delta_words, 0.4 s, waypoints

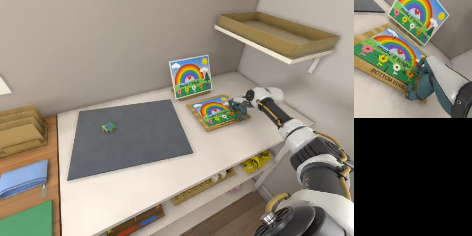R 320 563 651, -3 100 8, -42 -8 91, 24, tips 16 20 107, 17 72 108, 6 45 64, -10 43 56, -22 42 51. Base. Head -35 38. Camera 579, 3 68 73, 100 -5 0

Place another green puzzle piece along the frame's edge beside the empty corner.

R down 3 tipnear 5 cw 1 tipleft 2 close 15t500513496i502487495m500500500r500500500l500500501 B500500500
